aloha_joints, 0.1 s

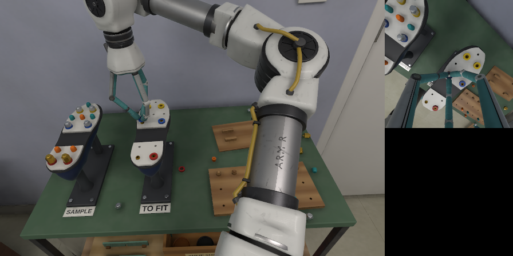R joints 136 24 -92 81 -67 103 -41, 592 -18 189, 0 0 -100, 17 -99 0, 7, tips 0 -8 198, 9 5 199, -10 6 199. Torso joints 127. Base. Camera 88 -177 590, 74 3 -67, -2 -100 -6
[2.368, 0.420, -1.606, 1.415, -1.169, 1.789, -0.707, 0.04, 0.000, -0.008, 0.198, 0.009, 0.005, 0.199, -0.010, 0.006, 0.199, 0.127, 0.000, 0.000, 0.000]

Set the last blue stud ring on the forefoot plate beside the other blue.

[2.366, 0.421, -1.605, 1.420, -1.172, 1.783, -0.704, 0.00, 0.000, 0.003, 0.194, -0.005, -0.003, 0.192, 0.005, -0.002, 0.193, 0.127, 0.000, 0.000, 0.000]
